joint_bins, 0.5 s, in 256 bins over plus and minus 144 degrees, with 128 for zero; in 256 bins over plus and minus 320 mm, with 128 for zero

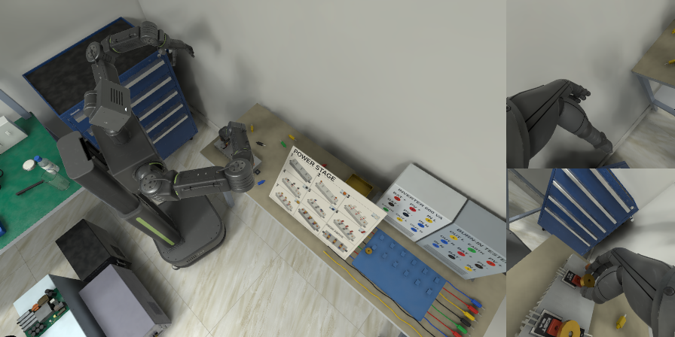R joints 102 35 -117 108 119 -39 -44, 431 -32 71, 1 -2 -100, -14 99 -2, 19, tips 12 25 103, 18 57 104, 3 56 104, -11 54 102, -23 56 92. L joints 147 78 -117 119 90 -81 40, 448 330 313, 0 0 -100, -100 0 0, 81, tips 13 10 103, 18 -89 104, 3 -90 105, -11 -90 102, -24 -88 86. Torso joints 673. Base. Camera 183 -783 1211, 21 42 -88, 83 -55 -7

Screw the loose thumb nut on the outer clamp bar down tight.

133 126 122 137 84 131 193 10 128 129 128 128 127 128 128 127 128 128 128 128 128 128 128 128 128 128 128 128 128 128 255 128 128 128 128 128 128 128 128 128 128 128 128 128 128 128 128 128 128 128
